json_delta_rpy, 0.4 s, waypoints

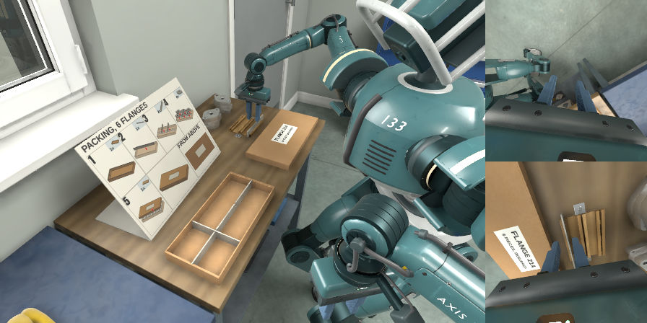R 261 -490 72, 0 1 -100, 77 -63 0, 24. L 310 298 180, 0 0 -100, 100 0 0, 36. Base. Camera 515 496 679, -16 -76 -63, -98 21 0

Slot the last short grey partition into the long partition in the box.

{"right": {"position": {"x": 1.2, "y": -1.1, "z": -42.2}, "rotation": {"roll": -0.2, "pitch": 0.0, "yaw": 0.0}}, "left": {"position": {"x": 0.0, "y": 0.1, "z": 0.0}}}
